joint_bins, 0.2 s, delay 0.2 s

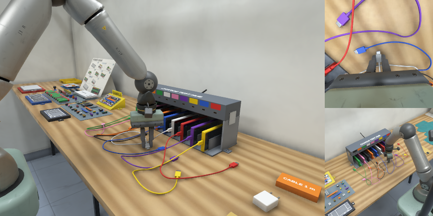R joints -13 30 -23 116 18 38 95, 492 -48 15, 0 0 -100, -89 46 0, 15. Torso joints 486. Base. Camera 89 -596 344, 63 73 -28, 76 -65 1

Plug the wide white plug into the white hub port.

125 123 125 127 125 134 131 0 128 128 128 128
